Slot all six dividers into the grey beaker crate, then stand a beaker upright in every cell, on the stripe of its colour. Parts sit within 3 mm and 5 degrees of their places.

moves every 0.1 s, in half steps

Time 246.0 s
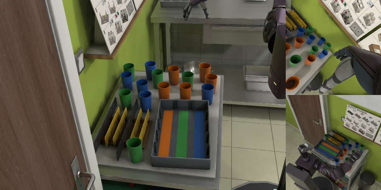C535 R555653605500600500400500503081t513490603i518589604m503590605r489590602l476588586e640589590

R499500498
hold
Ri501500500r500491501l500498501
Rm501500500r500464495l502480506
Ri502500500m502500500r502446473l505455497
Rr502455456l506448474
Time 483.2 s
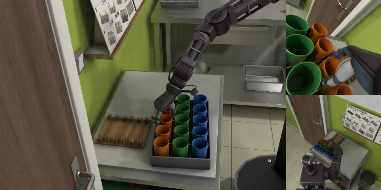C535 R512711498500600500415500447058t513504605i520576606m505573606r492534555l482533550e570639558

Rt500503500i500497500m500495500
Rt500503500i500497500m500495500
Rt500503500i500491500m500496500
Rt499500500i500497500m500499500
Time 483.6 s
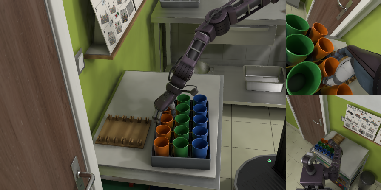C535 R512711498500600500415500447051t513506605i520571606m505568606r492534555l482533550e570639558

Rt500499500i500497500
Rt500502500m500498500
Rt501509500i499496500m500495499r500500499l500500499
Rt501515499i499494499m500492498r500500498l501500498
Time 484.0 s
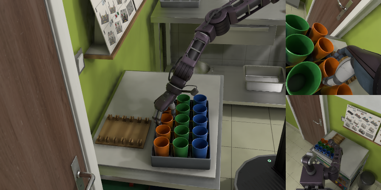C535 R512711498500600500415500447050t513506605i520569606m505568606r492534555l482533550e570639558

Rt501516499i499493499m500492498
R502496499t500516498i499493499m500491498r500500498l501501498
R504492498r500500498l501500498
R504488498r500500498
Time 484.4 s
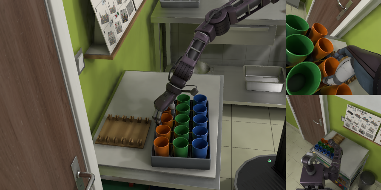C535 R512711498500600500415500447047t513508605i520568605m505567605r492534552l483533547e570639558

R502488499i500493499r500500498l500500498
hold
Rr500500498l500500498
R504498498
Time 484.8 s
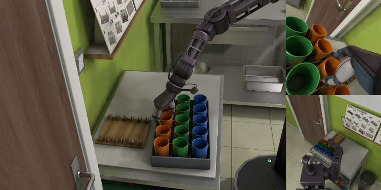C535 R512710498500600500415500447047t513507604i520567605m506567605r492534550l482533545e570638559

hold
Rr500501498l500501499
R500500500
R496502502
R496504502
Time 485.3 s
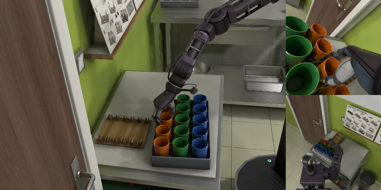C535 R512710498500600500415500447047t513507604i520567605m506567605r492535548l482534544e570639559

R498508501
R500508500t501516498r499501499l500501499
hold
hold
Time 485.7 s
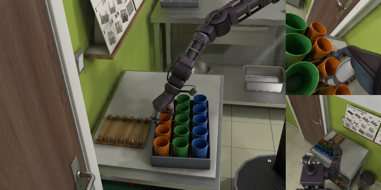C535 R511712498500600500415500447047t513507604i520567605m506567605r491536547l482535543e571640557

hold
Rt501511500i499495500m500494499
Rt500503500i500499500m500498500
Rt500499500i500501500m500501500
Rt500497500i500503500m500504500
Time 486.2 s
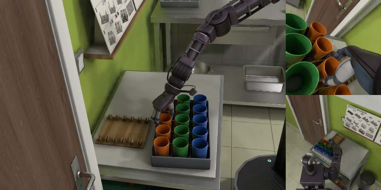C535 R511712498500600500415500447049t513506604i520568605m506568605r491536547l482535543e571640557

Rt500495500i500506500m500507500
Rt500487500i500514500m500515500r500500503l500499501
Rt500491500i500512500m500512500r500499503l500498505
Rt500495500r500498506l500499504
